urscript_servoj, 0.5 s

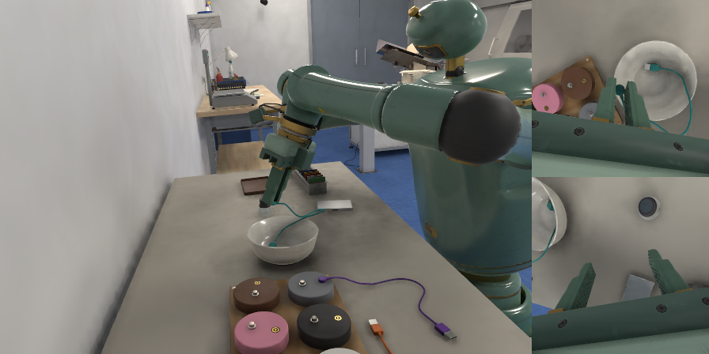R joints 93 34 -58 112 -134 118 21, 506 -89 132, 16 32 -93, 25 -93 -28, 70. L joints 123 42 -93 106 -126 101 -9, 582 181 154, 40 -2 -92, -61 -75 -25, 13. Torso joints 208. Camera 641 867 419, -7 -95 -31, -99 10 -8
servoj([1.6208, 0.6006, -1.0150, 1.9597, -2.3361, 2.0623, 0.3724]) # right
rq_move(94) # right
servoj([2.1404, 0.7336, -1.6253, 1.8418, -2.2016, 1.7614, -0.1488]) # left
rq_move(225) # left
set_torso([0.208])

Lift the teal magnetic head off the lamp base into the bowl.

servoj([1.6205, 0.6003, -1.0146, 1.9614, -2.3362, 2.0626, 0.3741]) # right
servoj([2.1615, 0.7168, -1.7530, 1.8612, -2.1444, 1.6159, -0.9186]) # left
rq_move(255) # left
